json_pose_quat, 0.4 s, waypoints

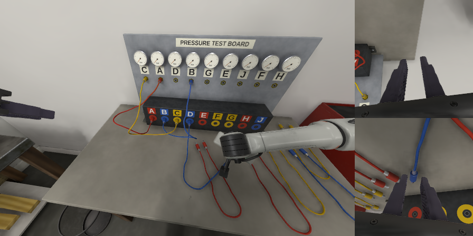R 441 -282 32, 46 -46 -76, 71 70 0, 26. L 442 369 264, 64 -1 -77, 0 100 0, 26. Base. Head -4 42. Camera 154 -6 487, 74 -5 -67, -7 -100 0
{"right": {"position": [0.441, -0.282, 0.032], "rotation": [0.317, 0.362, 0.867, -0.131], "gripper": 0.026}, "left": {"position": [0.442, 0.369, 0.264], "rotation": [0.341, 0.002, 0.940, -0.002], "gripper": 0.026}, "base": [0.000, 0.000, 0.000], "head": [-0.069, 0.733]}

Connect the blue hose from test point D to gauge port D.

{"right": {"position": [0.446, -0.288, 0.015], "rotation": [0.317, 0.362, 0.867, -0.130]}, "left": {"rotation": [0.341, -0.006, 0.940, 0.000]}, "head": [-0.071, 0.733]}
